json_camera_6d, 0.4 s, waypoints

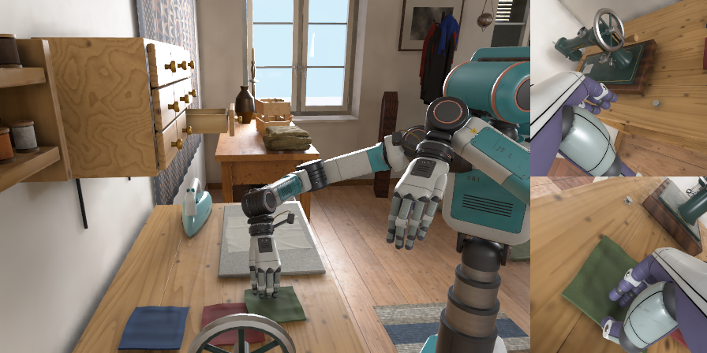R 15 286 909, 0 95 30, 16 30 -94, 22, tips 15 29 121, 21 66 123, 4 66 123, -12 66 120, -28 68 108. L 265 98 675, 1 95 31, 65 -24 72, 93, tips 15 10 122, 21 -103 119, 4 -105 123, -13 -106 119, -28 -102 98. Camera 570, 0 -95 -31
{"right": {"position": [0.015, 0.286, 0.909], "rotation": [0.988, -0.047, 0.150, 0.157, 0.300, -0.941], "gripper": 0.022, "thumb": [0.015, 0.029, 0.121], "index": [0.021, 0.066, 0.123], "middle": [0.004, 0.066, 0.123], "ring": [-0.012, 0.066, 0.120], "little": [-0.028, 0.068, 0.108]}, "left": {"position": [0.265, 0.098, 0.675], "rotation": [-0.758, -0.196, 0.622, 0.653, -0.235, 0.720], "gripper": 0.093, "thumb": [0.015, 0.010, 0.122], "index": [0.021, -0.103, 0.119], "middle": [0.004, -0.105, 0.123], "ring": [-0.013, -0.106, 0.119], "little": [-0.028, -0.102, 0.098]}}

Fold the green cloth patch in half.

{"right": {"position": [0.015, 0.291, 0.912], "rotation": [0.988, -0.051, 0.149, 0.157, 0.304, -0.939], "gripper": 0.012, "thumb": [0.015, 0.035, 0.121], "index": [0.021, 0.061, 0.122], "middle": [0.004, 0.064, 0.122], "ring": [-0.012, 0.061, 0.120], "little": [-0.028, 0.063, 0.108]}, "left": {"position": [0.264, 0.100, 0.675], "rotation": [-0.758, -0.197, 0.622, 0.653, -0.236, 0.720], "gripper": 0.093, "thumb": [0.015, 0.010, 0.122], "index": [0.021, -0.103, 0.119], "middle": [0.004, -0.105, 0.123], "ring": [-0.013, -0.106, 0.119], "little": [-0.028, -0.102, 0.098]}}
